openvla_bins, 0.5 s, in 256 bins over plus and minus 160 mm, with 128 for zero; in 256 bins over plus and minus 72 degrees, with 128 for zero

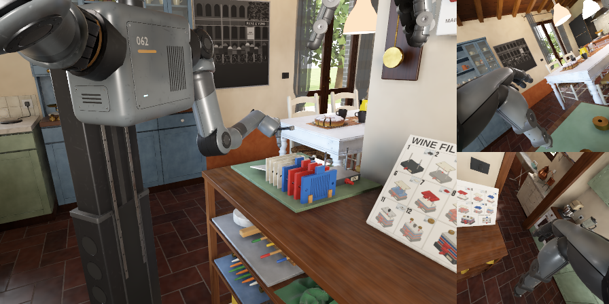R 171 -146 374, 3 95 30, 90 10 -42, 96, tips 17 -13 122, 29 106 123, 6 107 125, -18 107 121. L 240 -85 1416, 29 55 78, 1 81 -58, 96, tips 17 17 119, 30 -110 121, 6 -112 122, -18 -111 119. Base. Camera 499, -3 -95 -30

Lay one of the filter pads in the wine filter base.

128 128 128 128 128 128 255 128 128 128 128 128 128 128 128 128 128 128 128 107 138 76 78 91 123 255 128 128 128 128 128 128 128 128 128 128 128 128 128 128 128
